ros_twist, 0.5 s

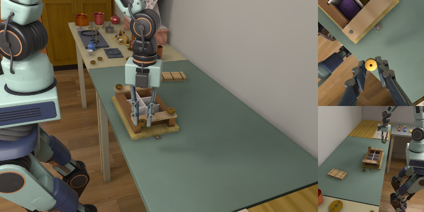R 328 -201 124, 0 -1 -100, 89 -46 1, 25. Base. Camera 98 -816 564, 36 78 -51, 92 -38 6

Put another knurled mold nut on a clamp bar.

twist: {linear: {x: 0.013, y: 0.117, z: 0.017}, angular: {x: 0.02, y: 0.00, z: 1.99}}
gripper: {position: 0.000}
cmd_vel: {linear: {x: 0.000, y: 0.000}, angular: {z: 0.000}}
